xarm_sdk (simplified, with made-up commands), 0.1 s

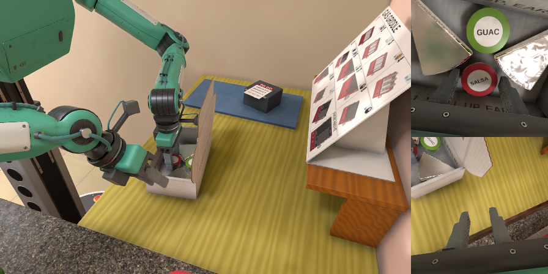R 563 -240 187, 44 36 -82, 90 -25 37, 30. L 501 -9 32, 4 1 -100, 9 -100 0, 61. Base. Camera 772 -601 617, -21 76 -61, 96 27 0
right.set_servo_cartesian([562.5, -239.8, 187.4, 155.9, -25.8, 85.3])
right.set_gripper_position(234)
left.set_servo_cartesian([501.1, -8.5, 32.1, -179.8, -2.3, 5.0])
left.set_gripper_position(468)
base.move(0.0, 0.0, 0.0)

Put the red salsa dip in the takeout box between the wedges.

right.set_servo_cartesian([562.7, -239.6, 187.5, 155.9, -25.8, 85.3])
left.set_servo_cartesian([501.0, -8.6, 30.1, -180.1, -2.3, 5.0])
left.set_gripper_position(527)
base.move(0.0, 0.1, 0.0)
